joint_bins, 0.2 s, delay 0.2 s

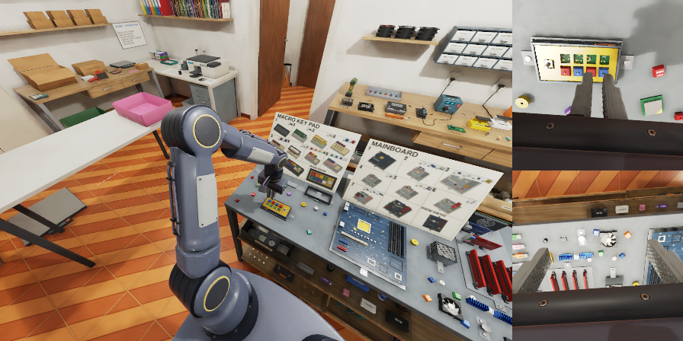R joints 18 -1 -16 91 -17 80 -32, 315 -478 268, 0 0 -100, 0 100 0, 110. L joints -3 30 0 104 -26 50 17, 455 208 87, 0 0 -100, 6 100 0, 11. Torso joints 540. Base. Camera 42 40 695, 60 35 -71, 50 -86 0

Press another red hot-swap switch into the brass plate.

128 128 128 128 128 128 128 255 148 118 126 131 130 126 95 25 128 128 128 128
